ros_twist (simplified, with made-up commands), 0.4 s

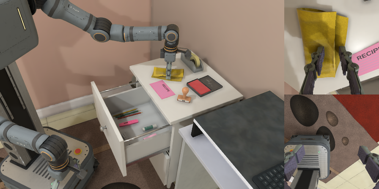R 423 -216 184, 0 0 -100, 0 -100 0, 106. L 573 453 293, 0 0 -100, 35 -94 0, 32. Camera 870 -521 1048, -31 68 -67, 91 41 0

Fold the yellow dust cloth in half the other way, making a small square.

right_twist: {linear: {x: 0.000, y: 0.000, z: 0.000}, angular: {x: 0.00, y: 0.00, z: 0.00}}
right_gripper: {position: 0.106}
left_twist: {linear: {x: -0.006, y: 0.013, z: 0.002}, angular: {x: -0.01, y: 0.00, z: 0.01}}
left_gripper: {position: 0.022}
